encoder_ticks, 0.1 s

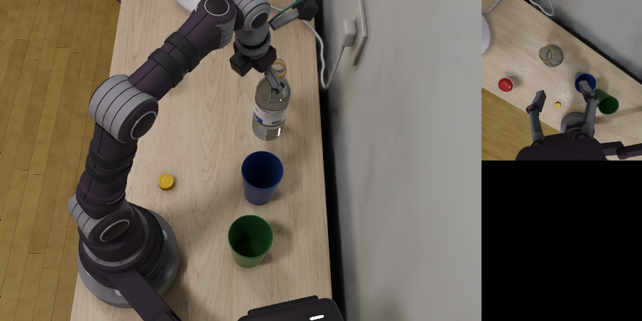R joints 6 16 12 78 15 74 -12, 303 4 252, 20 1 -98, 5 -100 0, 60. Camera -42 -278 879, 33 29 -90, 72 -70 4
2118,2235,2188,2935,2217,2890,1907,60

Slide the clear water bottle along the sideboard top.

2085,2290,2196,2917,2229,2810,1927,60
